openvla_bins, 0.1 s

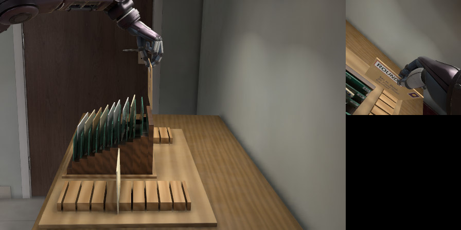R -64 -143 1142, 1 97 25, 99 -3 10, 0, tips 12 35 105, 20 46 105, 5 46 106, -8 35 48, -18 35 43. Base. Camera 521, 4 -96 -26

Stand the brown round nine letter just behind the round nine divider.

123 119 144 128 128 128 0 128 128 128 128 128 128 128 128 128 128 128 128 128 128 128 128 128 128
